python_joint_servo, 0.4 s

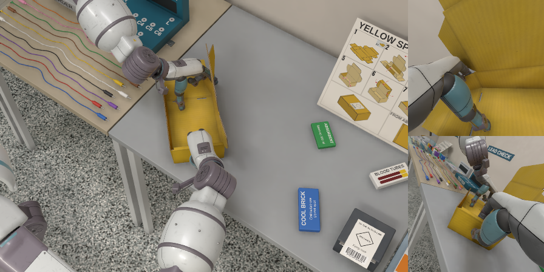R joints 71 55 -61 109 102 -41 -46, 639 -95 49, 10 35 -93, 23 90 36, 0, tips 23 51 150, 24 77 154, 9 56 78. L joints 107 46 -108 116 20 -68 112, 732 121 34, 25 -14 -96, -94 -26 -20, 80, tips 22 12 151, 22 -121 155, 9 -54 93. Torso joints 452. Base. Camera 325 -899 1483, 21 50 -84, 92 -39 0
right.servo_j([1.246, 0.961, -1.063, 1.902, 1.779, -0.708, -0.804])
right.gripper.move(0.000)
right.move_thumb(0.023, 0.051, 0.150)
right.move_index(0.024, 0.077, 0.154)
right.move_middle(0.009, 0.056, 0.078)
left.servo_j([1.870, 0.806, -1.882, 2.030, 0.346, -1.190, 1.947])
left.gripper.move(0.080)
left.move_thumb(0.022, 0.012, 0.151)
left.move_index(0.022, -0.121, 0.155)
left.move_middle(0.009, -0.054, 0.093)
torso.move(0.452)
base.move(0.000, 0.000, 0.000)

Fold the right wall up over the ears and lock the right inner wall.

right.servo_j([1.335, 0.927, -1.159, 1.878, 1.639, -0.782, -0.659])
right.move_thumb(0.023, 0.055, 0.150)
right.move_index(0.025, 0.069, 0.152)
left.servo_j([1.840, 0.792, -1.892, 2.007, 0.280, -1.199, 1.982])
left.gripper.move(0.064)
left.move_thumb(0.026, 0.008, 0.151)
left.move_index(0.022, -0.111, 0.157)
left.move_middle(0.008, -0.056, 0.095)
torso.move(0.450)
base.move(0.000, 0.000, -0.001)
